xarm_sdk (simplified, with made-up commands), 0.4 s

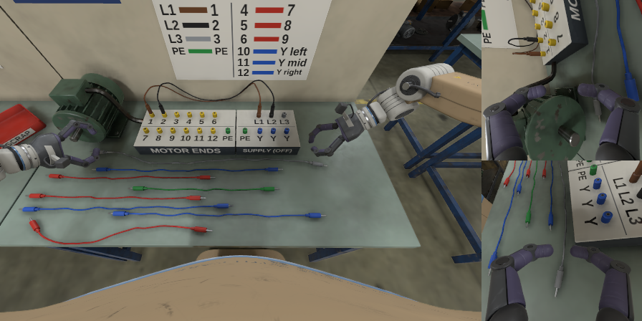R 453 -216 81, -9 76 -65, 98 -6 -20, 23, tips 0 -20 130, 0 19 131. L 460 438 100, 72 -46 -52, -51 15 -84, 43, tips 0 30 130, 0 -29 131. Base. Head 0 57. Camera 90 1 565, 54 0 -84, 0 -100 0
right.set_servo_cartesian([453.2, -216.0, 80.8, -162.8, -47.2, 73.8])
right.set_gripper_position(152)
right.move_thumb(0.0, -19.7, 130.1)
right.move_index(0.0, 19.4, 130.7)
left.set_servo_cartesian([460.4, 437.5, 99.6, -121.7, -7.2, -118.0])
left.set_gripper_position(291)
left.move_thumb(0.0, 30.3, 130.2)
left.move_index(0.0, -29.4, 130.7)
base.move(0.0, 0.0, 0.0)
head.move(0.0, 57.2)

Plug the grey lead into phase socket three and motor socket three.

right.set_servo_cartesian([441.6, -231.0, 66.5, -172.4, -29.2, 78.9])
right.set_gripper_position(154)
right.move_index(0.0, 19.2, 130.6)
left.set_servo_cartesian([475.6, 482.8, 82.8, -133.4, 11.6, -133.4])
left.set_gripper_position(293)
left.move_thumb(0.0, 30.4, 130.2)
left.move_index(0.0, -30.0, 130.5)
base.move(0.0, -0.1, 0.0)
